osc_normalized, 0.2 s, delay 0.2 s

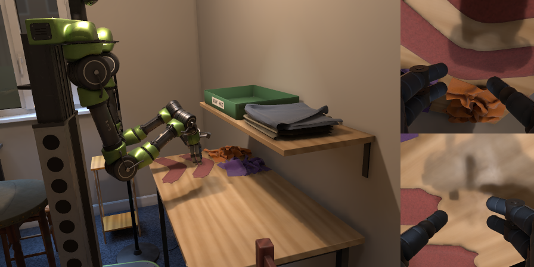R 474 56 129, 16 2 -99, -30 -95 -7, 42, tips 0 -30 145, 12 29 146, -12 29 147. L 445 324 128, 36 5 -93, -31 95 -7, 42, tips 0 30 145, 12 -29 147, -12 -29 147. Base. Camera 322 -1433 670, 11 96 -27, 99 -13 -6

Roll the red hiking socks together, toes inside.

[0.026, 0.160, -0.093, -0.011, 0.029, -0.014, 0.34, 0.000, 0.000, 0.000, 0.000, 0.000, 0.000, 0.000, 0.000, 0.000, 0.015, 0.174, -0.097, -0.030, 0.074, 0.085, 0.33, 0.000, 0.000, 0.000, 0.000, 0.000, 0.000, 0.000, 0.000, 0.000, 0.000, 0.000, 0.000]
